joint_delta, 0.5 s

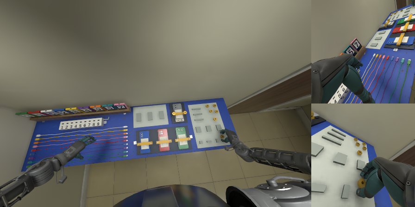R joints -10 87 -72 102 -44 -39 152, 190 -536 10, -1 0 -100, 92 -40 -1, 39, tips 15 20 125, 24 74 126, 6 74 126, -10 40 66. L joints 40 106 -100 124 -7 2 66, 252 414 155, 0 0 -100, -82 57 0, 96, tips 15 12 123, 21 -106 124, 4 -106 125, -13 -107 122. Torso joints 584. Base. Head -9 69. Camera 215 -8 864, 36 -5 -93, -15 -99 0

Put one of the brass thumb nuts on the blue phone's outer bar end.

R500500500500500500500469t500510500i500489500m500488500r500500500 B500500500 E499500
